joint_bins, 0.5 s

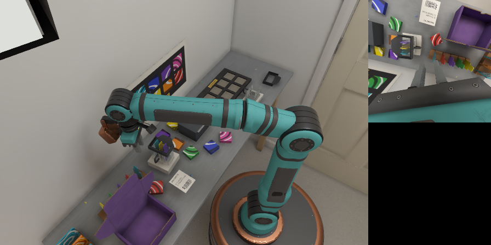R joints 27 -5 93 0 96 1, 527 -235 258, -6 3 -100, 47 88 0, 22. Base. Camera 519 373 1073, -18 -62 -77, -94 34 -5

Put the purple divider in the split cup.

111 152 125 137 112 212 52 128 128 128
